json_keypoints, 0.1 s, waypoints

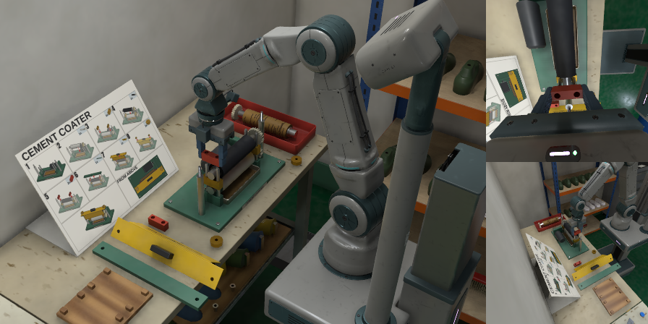R 486 2 174, 0 0 -100, -100 -4 0, 55. Base. Camera -352 1030 1208, 46 -64 -62, -81 -59 1
{"arm": {"points": [485.5, 1.7, 294.4, 523.2, 3.4, 174.4, 448.0, 0.2, 174.4]}, "base": [0.0, 0.0, 0.000]}

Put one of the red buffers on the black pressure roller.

{"arm": {"points": [485.8, 1.3, 288.4, 520.7, 3.6, 168.4, 450.5, 0.1, 168.4]}, "base": [0.2, 0.0, 0.001]}
